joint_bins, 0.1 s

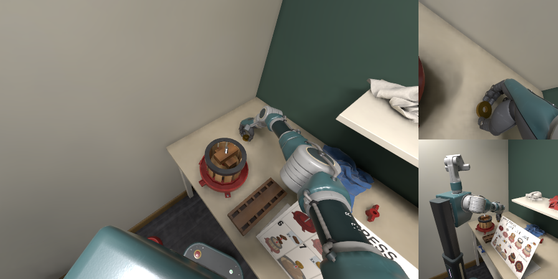R joints 65 -4 -81 18 92 -46 -41, 687 52 18, -8 -11 -99, 59 80 -13, 32, tips 15 20 125, 24 67 126, 6 67 126, -10 40 66, -22 40 59. Torso joints 779. Base. Camera 123 27 692, 55 23 -80, 39 -92 0

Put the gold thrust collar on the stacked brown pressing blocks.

128 128 128 128 128 128 128 63 128 133 127 128 128 128 128 126 127 128 128 128 128 128 128 128 128 128 128
